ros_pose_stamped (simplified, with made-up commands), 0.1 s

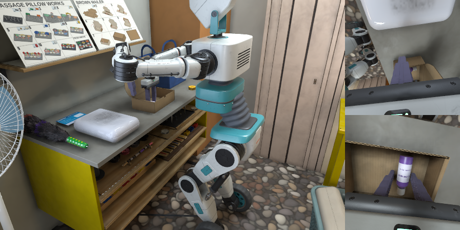R 480 23 21, 0 0 -100, -7 100 0, 50. L 441 218 160, 10 -31 -95, 99 8 8, 0. Base. Camera -456 1198 624, 50 -76 -42, -84 -55 -2
right_pose: {position: {x: 0.4796, y: 0.0229, z: 0.0208}, orientation: {x: 0.033, y: -0.999, z: 0.000, w: 0.001}}
right_gripper: {position: 0.0502}
left_pose: {position: {x: 0.4412, y: 0.2182, z: 0.1597}, orientation: {x: 0.673, y: 0.721, z: -0.078, w: 0.145}}
left_gripper: {position: 0.0000}
base: {forward: 0.0000, left: 0.0000, turn_left: 0.000}

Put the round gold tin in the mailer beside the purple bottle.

right_pose: {position: {x: 0.4786, y: 0.0228, z: 0.0368}, orientation: {x: 0.032, y: -0.999, z: 0.000, w: 0.001}}
left_pose: {position: {x: 0.4411, y: 0.2181, z: 0.1597}, orientation: {x: 0.673, y: 0.721, z: -0.078, w: 0.145}}
